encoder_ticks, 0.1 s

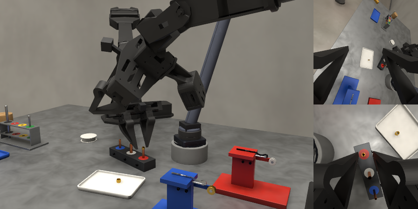R joints 77 18 100 13 42 147, 142 10 63, -6 37 -93, 98 20 2, 28. L joints 50 -35 135 7 29 -157, 262 209 227, 45 -63 -63, -50 -76 41, 66. Camera 340 694 321, -33 -92 -21, -94 33 -1
2922,2256,3187,2190,2521,3724,28,2618,1649,3584,2131,2384,257,66

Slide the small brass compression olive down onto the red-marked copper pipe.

2921,2255,3193,2208,2517,3710,28,2618,1649,3584,2131,2384,257,66
